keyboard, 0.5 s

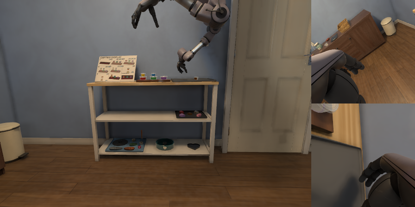R 277 23 1644, 53 79 32, -52 0 86, 50, tips 15 14 125, 23 79 126, 5 79 125, -11 40 66, -27 38 60. L -46 -228 923, 0 100 0, 100 0 -2, 96, tips 15 12 123, 26 -105 124, 5 -106 125, -16 -106 122, -40 -102 103. Base. Camera 913, 0 20 98, 100 2 0

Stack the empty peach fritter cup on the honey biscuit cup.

R> d103 f10 w9 i8 q13 l10 x1
